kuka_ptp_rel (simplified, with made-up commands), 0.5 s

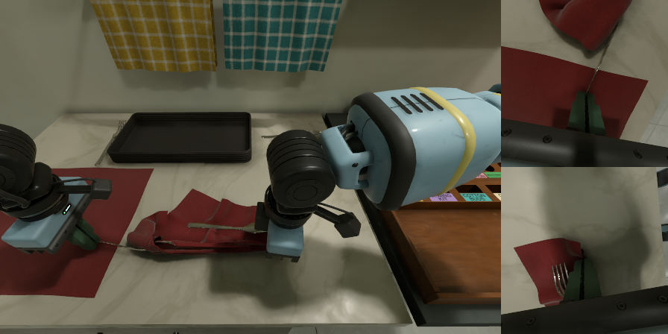R joints 137 23 -106 118 95 -74 11, 406 -50 818, 0 3 -100, -99 13 0, 2. L joints 146 67 -117 128 -87 79 -33, 414 304 822, 0 -2 -100, -100 1 0, 2. Torso joints 303. Base. Head 0 45. Camera 227 0 1206, 71 0 -71, 0 -100 0

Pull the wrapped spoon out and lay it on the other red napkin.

R: GRIP(3.7)
L: PTP_REL {A1 0.14, A2 1.79, A3 0.10, A4 -0.37, A5 -0.15, A6 0.76, A7 -1.97}
L: GRIP(3.7)
